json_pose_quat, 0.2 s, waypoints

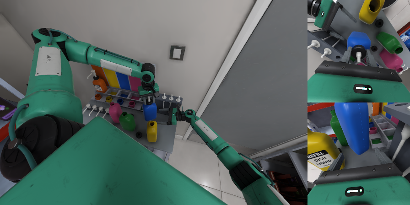R 496 238 86, -35 89 -30, 93 36 0, 100. L 468 305 233, 1 0 -100, -77 64 -1, 44. Base. Camera 121 44 737, 54 35 -76, 55 -84 0
{"right": {"position": [0.496, 0.238, 0.086], "rotation": [0.489, -0.457, -0.665, -0.333], "gripper": 0.100}, "left": {"position": [0.468, 0.305, 0.233], "rotation": [0.002, -0.426, 0.905, -0.002], "gripper": 0.044}, "base": [0.000, 0.000, 0.000]}

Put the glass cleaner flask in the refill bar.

{"right": {"position": [0.496, 0.239, 0.086]}, "left": {"position": [0.465, 0.327, 0.243], "rotation": [0.001, -0.503, 0.864, -0.002], "gripper": 0.038}}
